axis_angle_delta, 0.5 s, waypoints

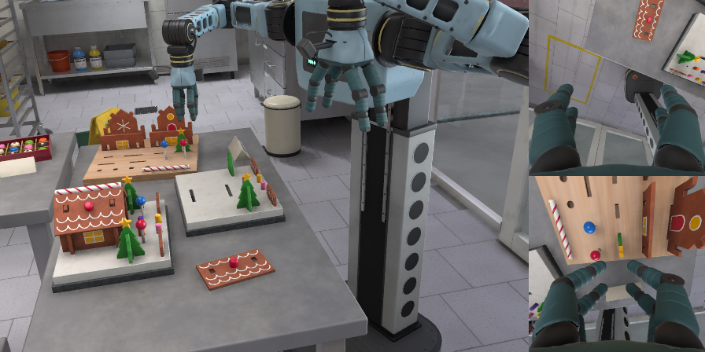R 334 -337 132, 0 1 -100, -55 -83 -1, 27, tips 18 -22 130, 19 22 131, -19 21 131, -19 -21 131. L 358 327 301, 0 0 -100, 0 -100 0, 112, tips 19 66 131, 19 -66 131, -19 -66 131, -19 66 131. Base. Camera 916 945 563, -49 -77 -41, -83 56 -4

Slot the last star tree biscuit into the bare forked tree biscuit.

right position: 0.0 -1.2 -1.9; rotation: -0.03 0.01 1.00 5.3; gripper: 2.7; thumb: 0.0 -0.1 0.0; index: 0.0 0.1 0.0; middle: 0.0 0.0 0.0; ring: 0.0 0.1 0.0
left position: 0.0 0.0 0.0; rotation: 0.46 -0.88 -0.08 0.1
base: 0.0 0.0 0.0
